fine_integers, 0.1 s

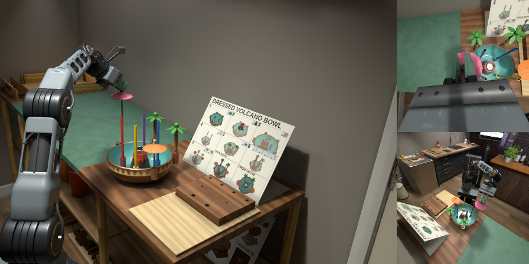R 631 216 332, 76 -19 -63, -25 -97 0, 11. Base. Camera -345 -635 668, 82 43 -37, 49 -87 6
63071,21620,33192,27191,-3381,13031,1085,0,0,0

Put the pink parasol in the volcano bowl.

63309,23645,28503,27281,-3111,13069,691,17,0,-6
